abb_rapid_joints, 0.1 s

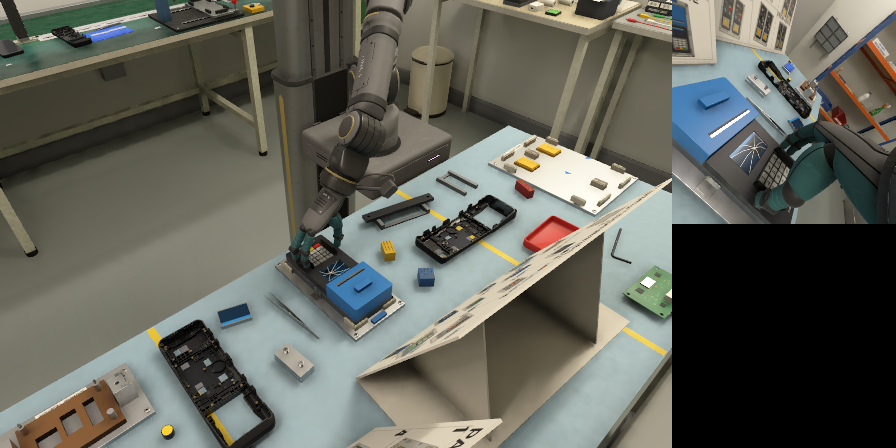R joints 26 20 -24 108 -35 30 70, 337 -384 55, 0 0 -100, 1 -100 0, 61, tips 13 3 104, 18 76 105, 3 76 105. Torso joints 442. Base. Camera 833 -751 637, -59 48 -64, 64 77 -2
MoveAbsJ [25.7,19.7,-23.7,108.3,-34.6,30.2,69.8], vmax, fine, tool0;
g_MoveTo 60.8;
Set_thumb [12.8,2.5,104.3];
Set_index [17.8,75.6,105.1];
Set_middle [3.4,76.3,105.1];
Set_torso [442.3];
Set_base [0.0,0.0,0.0];

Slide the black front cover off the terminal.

MoveAbsJ [25.4,20.3,-24.0,108.7,-35.0,29.4,70.7], vmax, fine, tool0;
g_MoveTo 50.8;
Set_thumb [12.8,8.5,104.3];
Set_index [17.8,69.6,105.1];
Set_middle [3.4,71.3,105.1];
Set_base [0.0,0.1,0.0];
